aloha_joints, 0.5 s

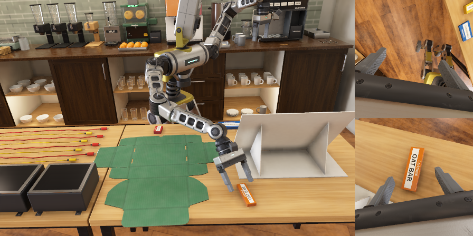R joints 72 39 -79 53 -126 45 -141, 699 -374 36, 65 -15 -74, -22 -97 0, 85. L joints 6 137 19 97 141 -103 19, 314 344 410, 0 0 -100, 0 -100 0, 110. Torso joints 363. Base. Camera 1100 -1042 702, -66 60 -46, 69 72 -4
[0.098, 2.393, 0.324, 1.685, 2.464, -1.795, 0.324, 1.00, 1.249, 0.672, -1.385, 0.925, -2.204, 0.782, -2.454, 0.77, 0.363, 0.000, 0.000, 0.000]

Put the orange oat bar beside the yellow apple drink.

[0.098, 2.394, 0.324, 1.685, 2.464, -1.795, 0.324, 1.00, 1.223, 0.649, -1.391, 0.881, -2.211, 0.740, -2.452, 0.45, 0.363, 0.000, 0.000, 0.000]
